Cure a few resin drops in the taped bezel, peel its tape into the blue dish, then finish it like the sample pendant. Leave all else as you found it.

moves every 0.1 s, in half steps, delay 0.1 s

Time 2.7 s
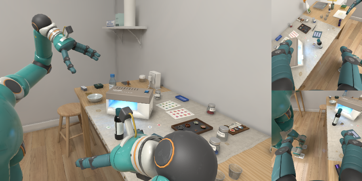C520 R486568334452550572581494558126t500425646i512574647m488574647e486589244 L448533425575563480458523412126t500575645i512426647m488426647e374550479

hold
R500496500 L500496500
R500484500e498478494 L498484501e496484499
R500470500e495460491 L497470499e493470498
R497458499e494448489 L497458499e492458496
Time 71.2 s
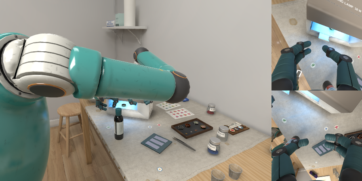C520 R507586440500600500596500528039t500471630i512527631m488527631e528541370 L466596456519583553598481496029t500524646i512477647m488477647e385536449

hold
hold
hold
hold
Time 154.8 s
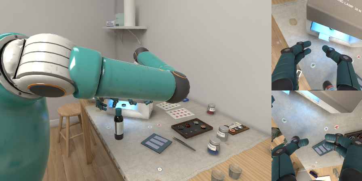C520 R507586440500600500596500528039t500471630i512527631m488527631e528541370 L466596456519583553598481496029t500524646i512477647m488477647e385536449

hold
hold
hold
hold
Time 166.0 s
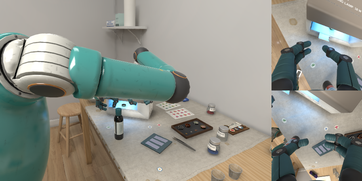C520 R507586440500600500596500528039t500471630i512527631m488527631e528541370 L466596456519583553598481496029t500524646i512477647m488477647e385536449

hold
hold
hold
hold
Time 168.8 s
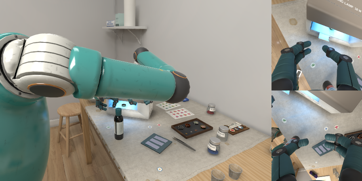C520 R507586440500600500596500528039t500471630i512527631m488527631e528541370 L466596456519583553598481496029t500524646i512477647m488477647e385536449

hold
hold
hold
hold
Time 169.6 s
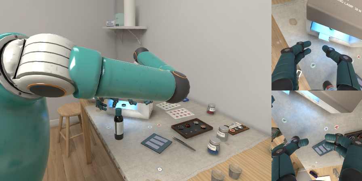C520 R507586440500600500596500528039t500471630i512527631m488527631e528541370 L466596456519583553598481496029t500524646i512477647m488477647e385536449

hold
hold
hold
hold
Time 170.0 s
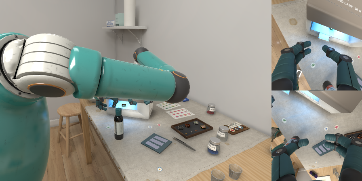C520 R507586440500600500596500528039t500471630i512527631m488527631e528541370 L466596456519583553598481496029t500524646i512477647m488477647e385536449

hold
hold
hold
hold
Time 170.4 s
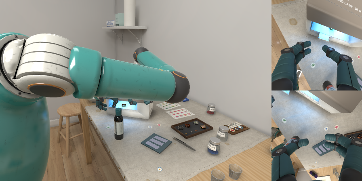C520 R507586440500600500596500528039t500471630i512527631m488527631e528541370 L466596456519583553598481496029t500524646i512477647m488477647e385536449

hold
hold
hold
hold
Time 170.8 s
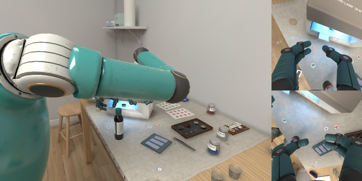C520 R507586440500600500596500528039t500471630i512527631m488527631e528541370 L466596456519583553598481496029t500524646i512477647m488477647e385536449

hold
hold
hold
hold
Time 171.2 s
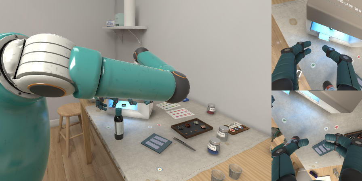C520 R507586440500600500596500528039t500471630i512527631m488527631e528541370 L466596456519583553598481496029t500524646i512477647m488477647e385536449

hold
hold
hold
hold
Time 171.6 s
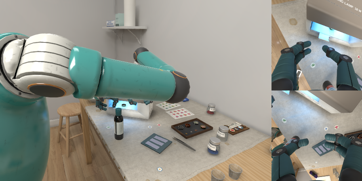C520 R507586440500600500596500528039t500471630i512527631m488527631e528541370 L466596456519583553598481496029t500524646i512477647m488477647e385536449

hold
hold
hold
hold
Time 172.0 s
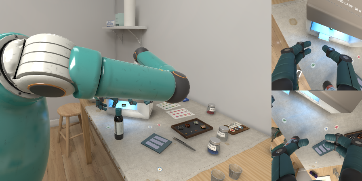C520 R507586440500600500596500528039t500471630i512527631m488527631e528541370 L466596456519583553598481496029t500524646i512477647m488477647e385536449

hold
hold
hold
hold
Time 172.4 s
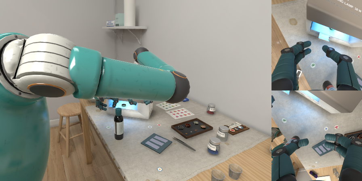C520 R507586440500600500596500528039t500471630i512527631m488527631e528541370 L466596456519583553598481496029t500524646i512477647m488477647e385536449

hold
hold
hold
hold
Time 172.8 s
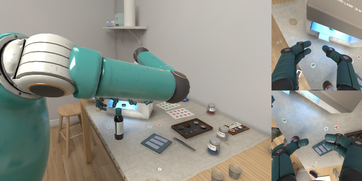C520 R507586440500600500596500528039t500471630i512527631m488527631e528541370 L466596456519583553598481496029t500524646i512477647m488477647e385536449

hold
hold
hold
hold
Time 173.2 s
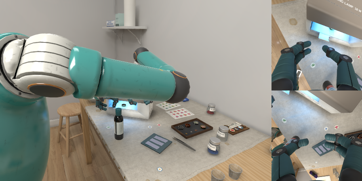C520 R507586440500600500596500528039t500471630i512527631m488527631e528541370 L466596456519583553598481496029t500524646i512477647m488477647e385536449

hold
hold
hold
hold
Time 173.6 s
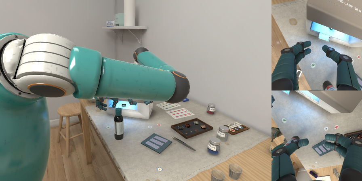C520 R507586440500600500596500528039t500471630i512527631m488527631e528541370 L466596456519583553598481496029t500524646i512477647m488477647e385536449

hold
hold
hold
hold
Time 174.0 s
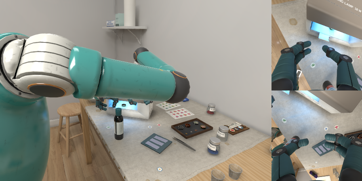C520 R507586440500600500596500528039t500471630i512527631m488527631e528541370 L466596456519583553598481496029t500524646i512477647m488477647e385536449

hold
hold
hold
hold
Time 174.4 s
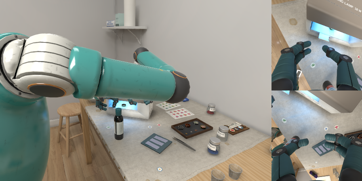C520 R507586440500600500596500528039t500471630i512527631m488527631e528541370 L466596456519583553598481496029t500524646i512477647m488477647e385536449

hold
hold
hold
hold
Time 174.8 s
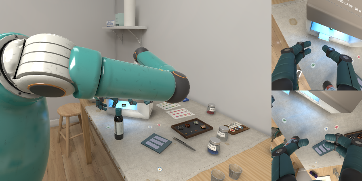C520 R507586440500600500596500528039t500471630i512527631m488527631e528541370 L466596456519583553598481496029t500524646i512477647m488477647e385536449

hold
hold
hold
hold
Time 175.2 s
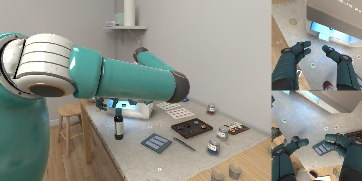C520 R507586440500600500596500528039t500471630i512527631m488527631e528541370 L466596456519583553598481496029t500524646i512477647m488477647e385536449

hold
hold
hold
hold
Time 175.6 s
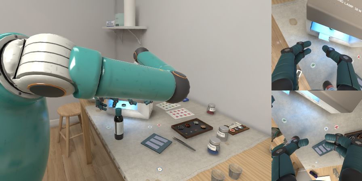C520 R507586440500600500596500528039t500471630i512527631m488527631e528541370 L466596456519583553598481496029t500524646i512477647m488477647e385536449

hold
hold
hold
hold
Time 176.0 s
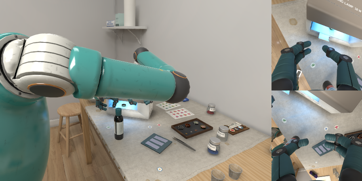C520 R507586440500600500596500528039t500471630i512527631m488527631e528541370 L466596456519583553598481496029t500524646i512477647m488477647e385536449

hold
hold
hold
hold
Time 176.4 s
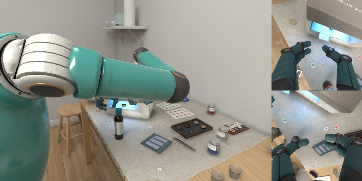C520 R507586440500600500596500528039t500471630i512527631m488527631e528541370 L466596456519583553598481496029t500524646i512477647m488477647e385536449

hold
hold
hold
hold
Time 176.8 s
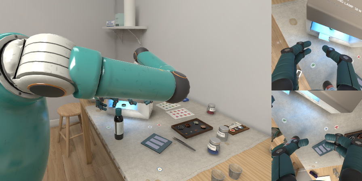C520 R507586440500600500596500528039t500471630i512527631m488527631e528541370 L466596456519583553598481496029t500524646i512477647m488477647e385536449

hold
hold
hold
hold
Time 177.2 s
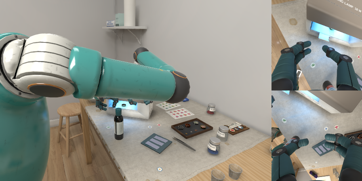C520 R507586440500600500596500528039t500471630i512527631m488527631e528541370 L466596456519583553598481496029t500524646i512477647m488477647e385536449

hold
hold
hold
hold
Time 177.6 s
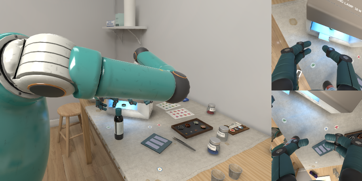C520 R507586440500600500596500528039t500471630i512527631m488527631e528541370 L466596456519583553598481496029t500524646i512477647m488477647e385536449

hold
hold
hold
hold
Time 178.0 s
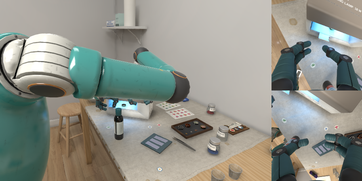C520 R507586440500600500596500528039t500471630i512527631m488527631e528541370 L466596456519583553598481496029t500524646i512477647m488477647e385536449

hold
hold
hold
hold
